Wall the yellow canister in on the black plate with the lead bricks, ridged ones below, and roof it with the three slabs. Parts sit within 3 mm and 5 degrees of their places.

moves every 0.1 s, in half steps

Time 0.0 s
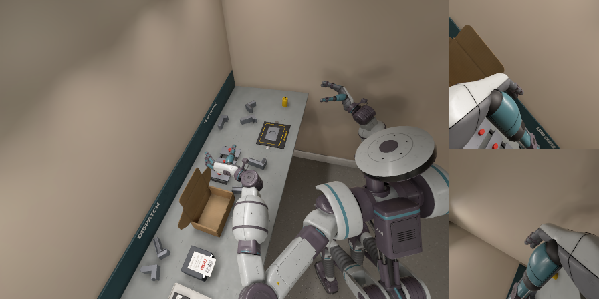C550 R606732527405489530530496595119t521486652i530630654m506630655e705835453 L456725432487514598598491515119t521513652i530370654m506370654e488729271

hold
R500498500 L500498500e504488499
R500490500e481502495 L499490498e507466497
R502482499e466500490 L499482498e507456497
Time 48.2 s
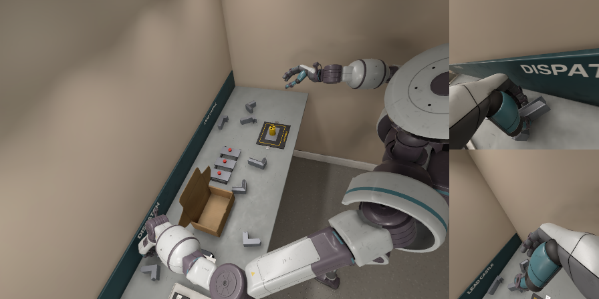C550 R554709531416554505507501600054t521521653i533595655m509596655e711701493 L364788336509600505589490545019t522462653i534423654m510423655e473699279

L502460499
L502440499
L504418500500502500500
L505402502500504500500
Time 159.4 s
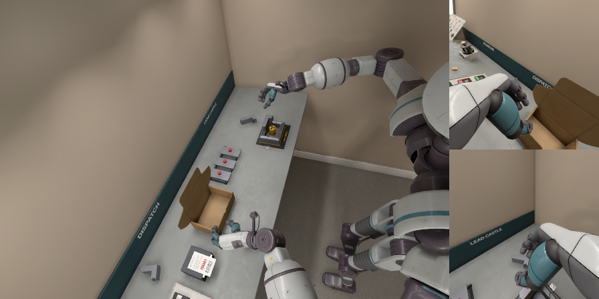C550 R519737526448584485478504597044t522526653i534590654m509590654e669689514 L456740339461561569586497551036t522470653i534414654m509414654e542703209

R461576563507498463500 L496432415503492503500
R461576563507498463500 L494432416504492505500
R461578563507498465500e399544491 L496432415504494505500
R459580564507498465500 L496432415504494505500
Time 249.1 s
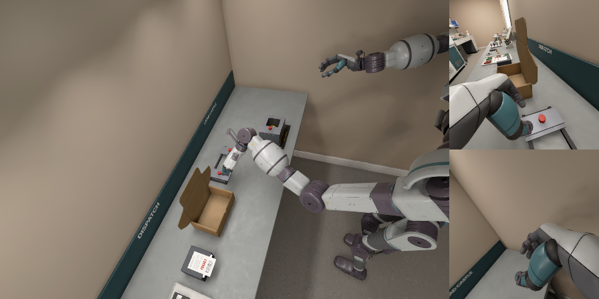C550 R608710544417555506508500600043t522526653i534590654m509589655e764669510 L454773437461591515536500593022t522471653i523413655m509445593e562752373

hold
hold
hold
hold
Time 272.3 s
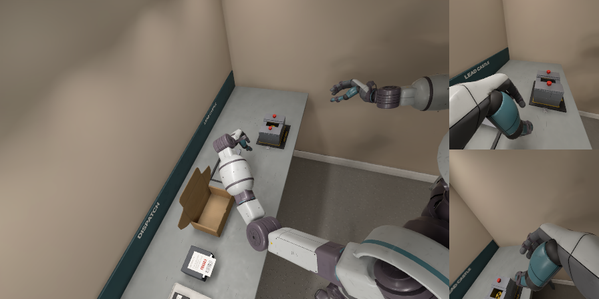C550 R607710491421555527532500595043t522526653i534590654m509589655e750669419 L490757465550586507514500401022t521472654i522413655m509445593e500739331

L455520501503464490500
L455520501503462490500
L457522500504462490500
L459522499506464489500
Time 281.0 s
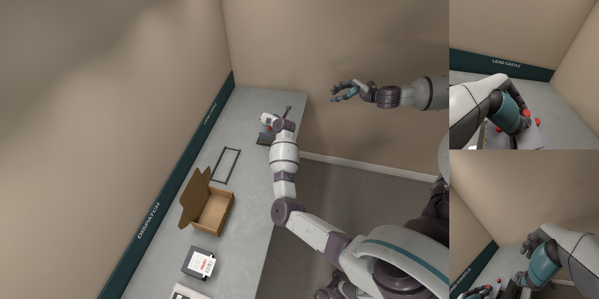C550 R607710491421555527532500595043t522526653i534590654m509589655e750669419 L529756514528564572593500464005t522461653i524426655m509445579e527743352

hold
hold
hold
hold
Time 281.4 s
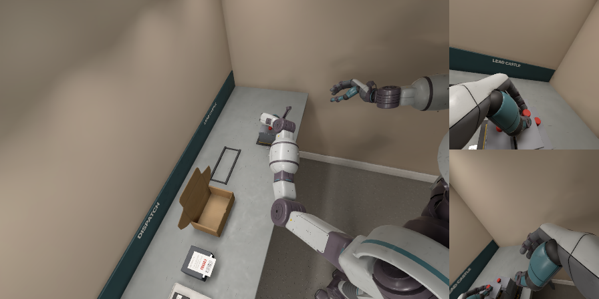C550 R607710491421555527532500595043t522526653i534590654m509589655e750668419 L529756513528564572593500464005t522461653i524426655m509445579e527743351

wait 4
L500492496
hold
hold
L500494496
hold
L501496497
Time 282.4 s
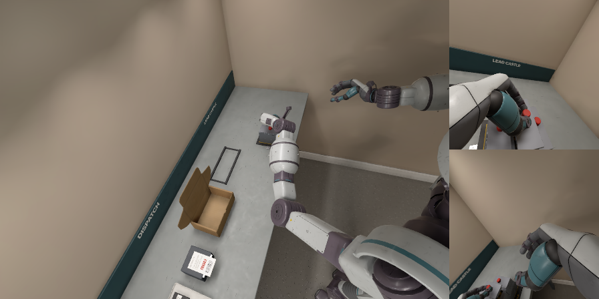C550 R607710491421555527532500595043t522526653i534590654m509589655e750669419 L529755513528564572593500464005t522461653i524426655m509445579e527743351

L499504498499498498500
L499516498
L500522496
L501520497502500499500
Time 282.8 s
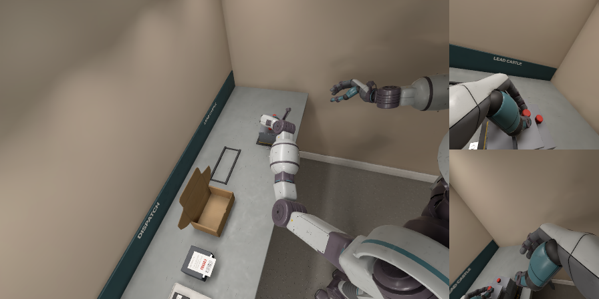C550 R607710491421555527532500595043t522526653i534590654m509589655e750669419 L529760513528564571593499464005t522461653i524426655m509445579e528744351

L501514497
L499512498e497502499
L499508496499500496500
L499504496497500493500
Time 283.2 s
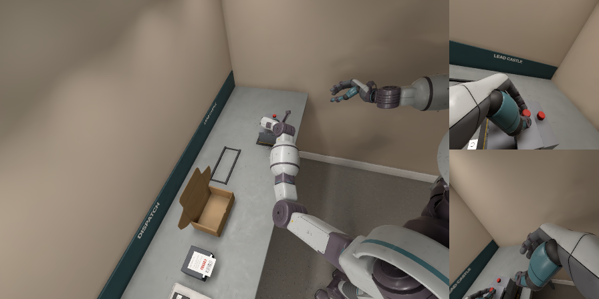C550 R607710491421555527532500595043t522526653i534590654m509589655e750669419 L529764513528564571593498464005t522461653i524426655m509445579e528745351

L499500498499500492500
L501502497500500494500
L501504497e494496500
L501502497e487490501
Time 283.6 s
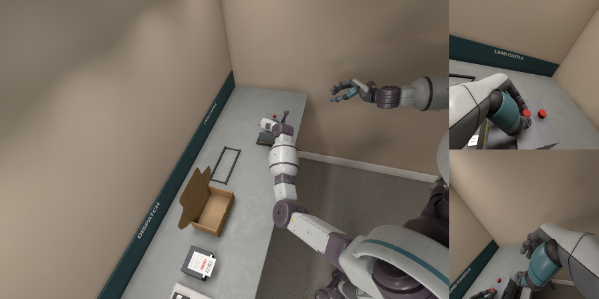C550 R607710491421555527532500595043t522526653i534590654m509589655e750669419 L529765513531563571593494465005t522461653i524426655m509445579e528745351

L495500498501500502500e483486500
L491502499e484488502
L493504499501500504500e487494501
L499502496502500506500
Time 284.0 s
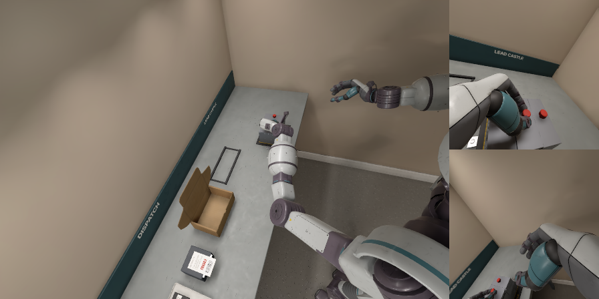C550 R608710491421555527532500595043t522526653i534590654m509589655e750669419 L529767514530564571593496464005t522461653i524427655m509445579e526743351

L506500493502500506500
L510500494501500504500
hold
L503502497
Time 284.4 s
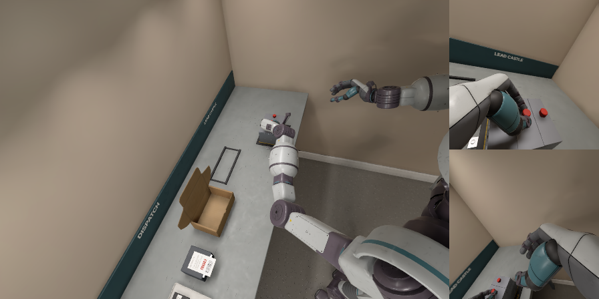C550 R607710491421555527532500595043t522526653i534590654m509589655e750669419 L529767513528564572593499465005t522461653i524426655m509445579e526744350

L499502498
L497502499
hold
hold
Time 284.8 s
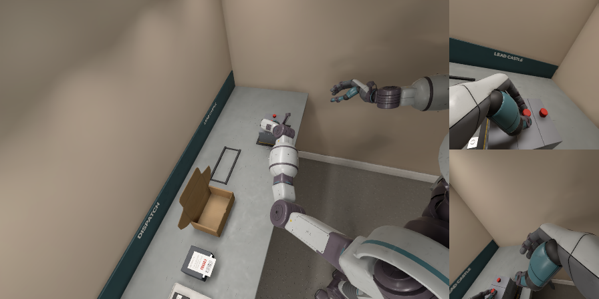C550 R608710491421555527532500595043t522526653i534590654m509589655e750669419 L529767513528563572593499464005t523461653i524426655m509445579e526744350

hold
L499496498500500500500
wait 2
Lt506467487
L500500500t503479494i503520493
Lt501496499i501503499
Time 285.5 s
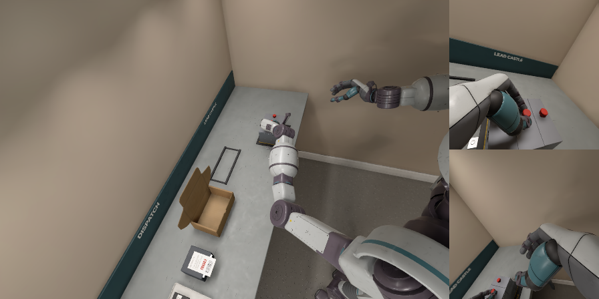C550 R608710491421555527532500595043t522526653i534590654m509589655e750669419 L529767513528563572593499464005t523461653i524426655m509445579e526744350

Lt501500500i500499500
Lt501500500
Lt500501500
Li500500499
Lt500504499i499497499
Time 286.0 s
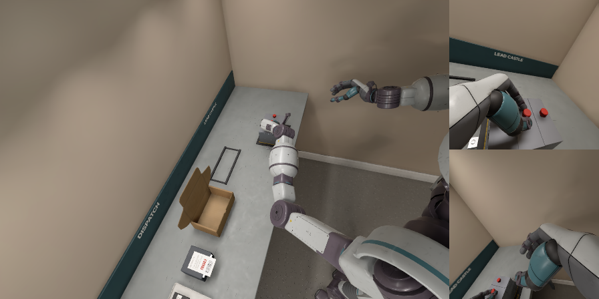C550 R607710491421555527532500595043t522526653i534590654m509589655e750669419 L529767513528563572593499464009t523464653i524424655m509445579e526744350

Lt499507500i498491500m500500502
Lt499508500i499490500m500501510
Lt499503500i499494500m499501509
Li500498500m499503511
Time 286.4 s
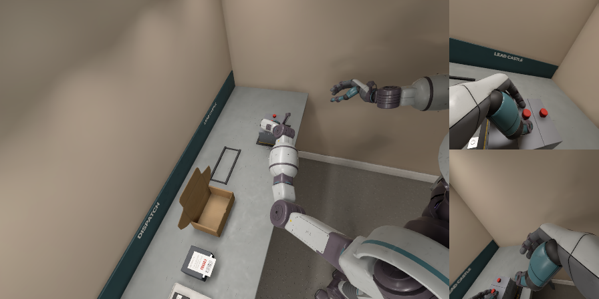C550 R608710491421555527532500595043t522526653i534590654m509589655e750669419 L529766513528564572593499464020t522471653i523414654m509446586e526744350

Lm499501510
L497500499m500499509
L494492491m500497508
L490480480500500500500t499504500i499497500m500496507
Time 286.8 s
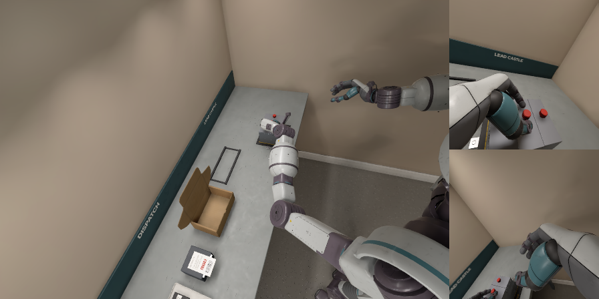C550 R608710491421555527532500595043t522526653i534590654m509589655e750669419 L529765512528564572593499464019t522470653i523414655m509447595e525744350

L486462471t500507500i499493500m500498503
L482444462t500510500i499490500m500499497e463498472
L479434452t500511500i499490500e454496467
L477434442m500501497e449498460
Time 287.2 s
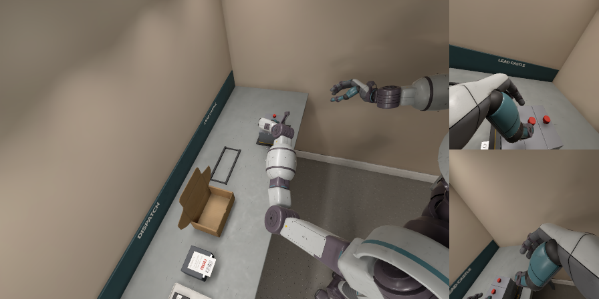C550 R607709491421555527532500595043t522526653i534590654m509589655e750668419 L525755504528564572594500465034t522479653i522405655m508444596e518744344

L473444433m500501498e450504451
L470450430m500501498e451504447
L471456434e456502451
L477466442e463502457
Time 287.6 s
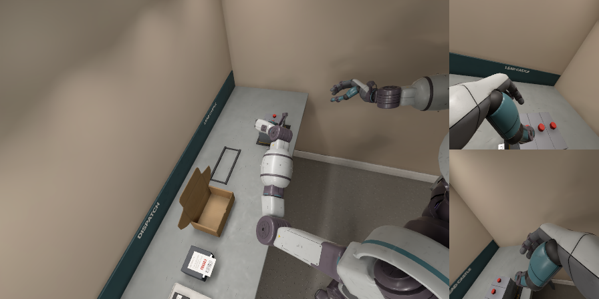C550 R607710491421555527532500595043t522526653i534590654m509589655e750668419 L520744490528564572594500465040t521484653i521401655m509445594e509745333

L481474454e471502466
L487482468e478500477
L494490485
hold
